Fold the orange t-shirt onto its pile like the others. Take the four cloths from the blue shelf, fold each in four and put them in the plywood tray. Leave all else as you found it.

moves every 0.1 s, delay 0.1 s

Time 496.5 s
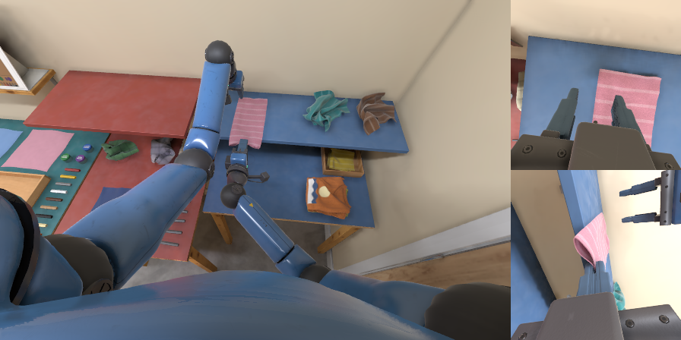C559 R489654369510518598501402518002e538650253 L474639416509590543598499481049e456619319

R509497483494500501500 L476487488505505499500
R509498482494500501500 L484492485504504499500
R508499482494500500500 L490495481503502499500
R508499481492501501500 L492496477503501499500
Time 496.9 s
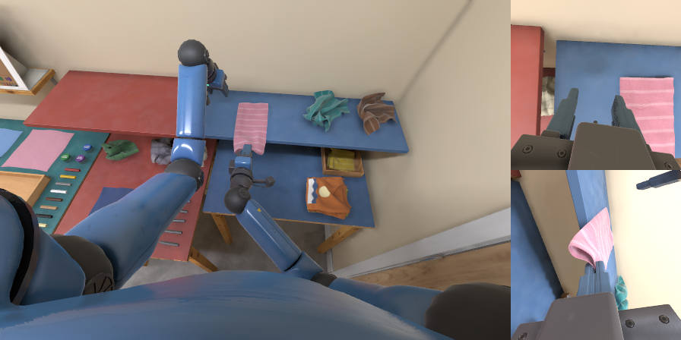C559 R493653362510526596502404526002e542652248 L464634411513587548597500474049e451626314

R507499480489501501500 L492496475503501499500
R506500477488500501500 L493497474503501500500
R506500475488500501500 L494498476503501500500
R506500474487500501500 L495498482503501499500
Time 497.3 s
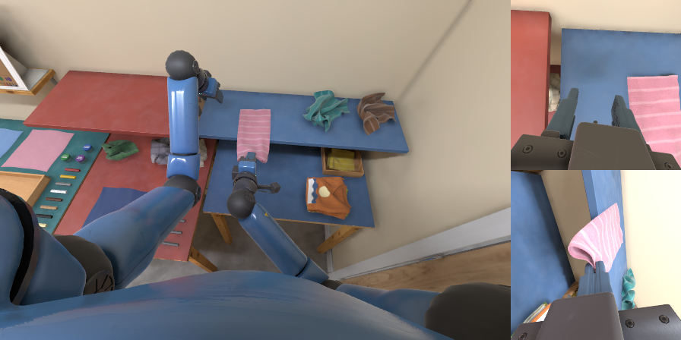C559 R495653354510540591504408539002e544652246 L461633401514585551596500473049e449632307

R506500476487500501500 L497499488503501499500
R505500480488500501500 L499500494
R504500485488500502500
R503500489490501501500
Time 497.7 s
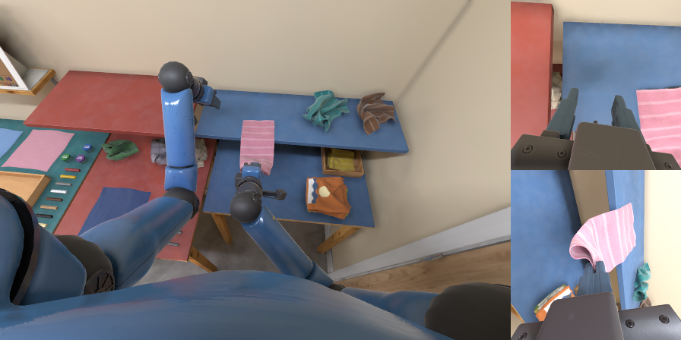C559 R498653342508558581505419558002e545653245 L459632395516582555596500472049e448636302

R502501492494501500500
R500501494496500501500
R500501495496500501500
R501500498497500500500
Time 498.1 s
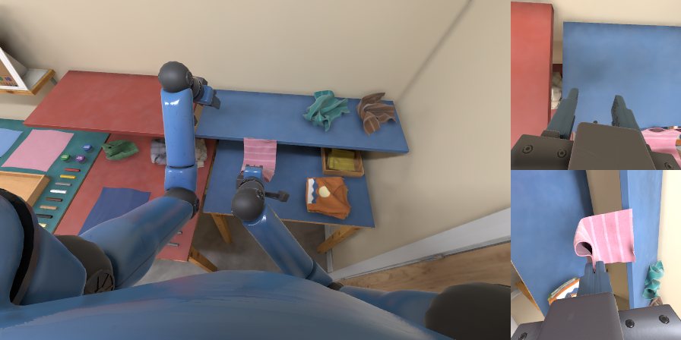C559 R499653339508566575507425565002e544652245 L459632395516582555596500472049e448636302

hold
R500500500
hold
hold
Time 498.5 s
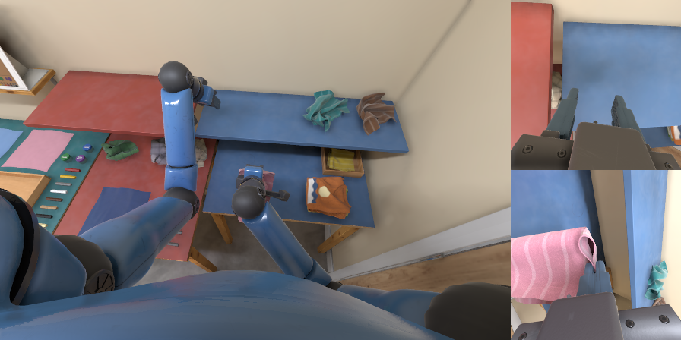C559 R499654338508567574506426567002e544652246 L459632395516582555596500472049e448636302

hold
hold
hold
hold
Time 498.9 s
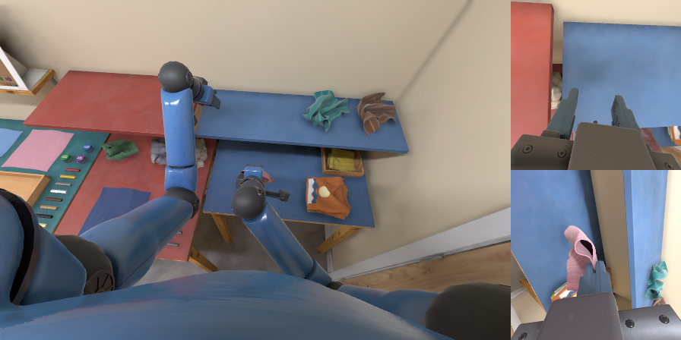C559 R499654338508567574506426567002e544652246 L459632395516582555596500472049e448636302

hold
hold
hold
hold
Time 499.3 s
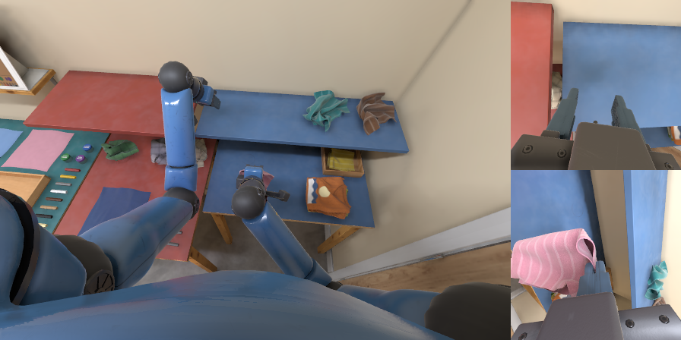C559 R499654338508567574506426567002e544652246 L459632395516582555596500472049e448636302

hold
hold
hold
hold
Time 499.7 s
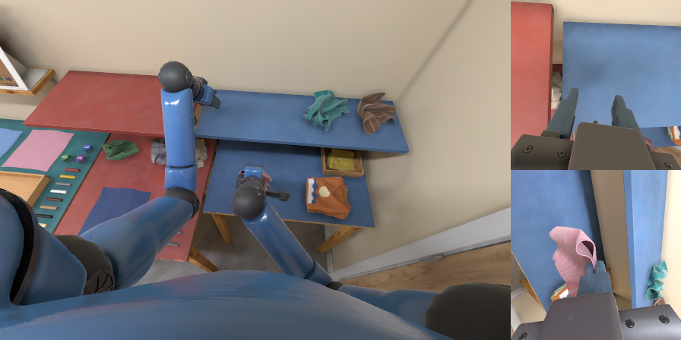C559 R499654338508567574506426567002e544652246 L459632395516582555596500472049e448636302

hold
hold
hold
hold
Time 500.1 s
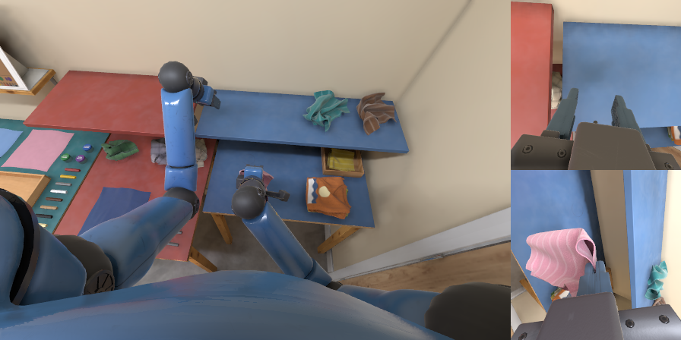C559 R499654338508567574506426567002e544652246 L459632395516582555596500472049e448636302

hold
hold
hold
hold
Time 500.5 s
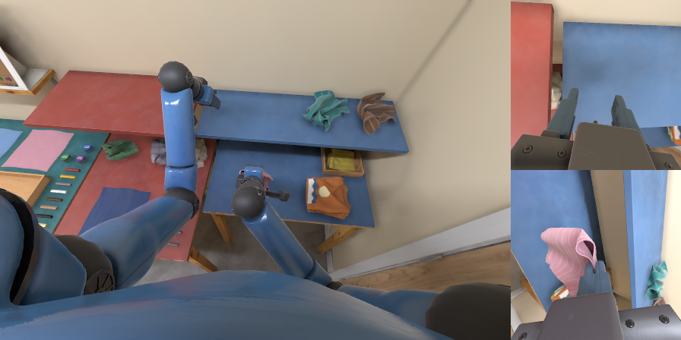C559 R499654338508567574506426567002e544652246 L459632395516582555596500472049e448636302

hold
hold
hold
hold
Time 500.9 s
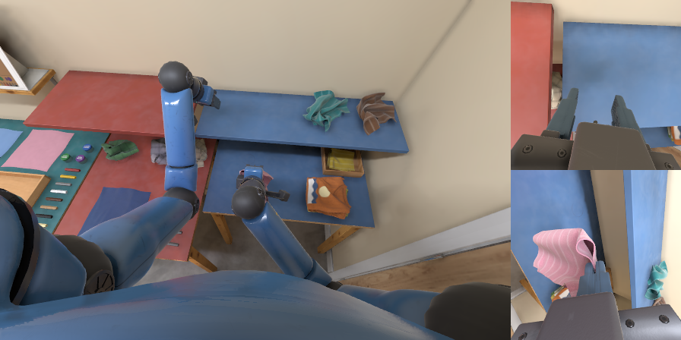C559 R499654338508567574506426567002e544652246 L459632395516582555596500472049e448636302

hold
hold
hold
hold
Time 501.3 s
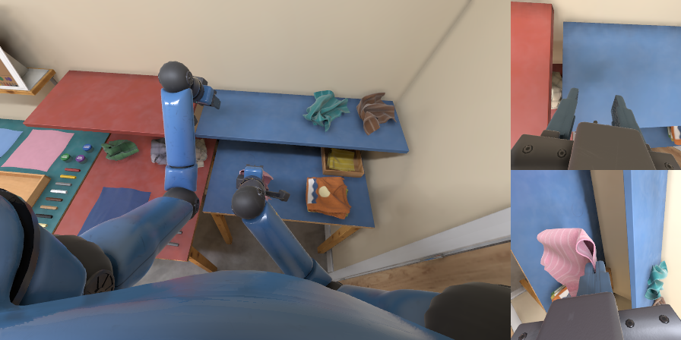C559 R499654338508567574506426567002e544652246 L459632395516582555596500472049e448636302

hold
R501486511501500500500
R502473522503500500500
R503470526504500500500
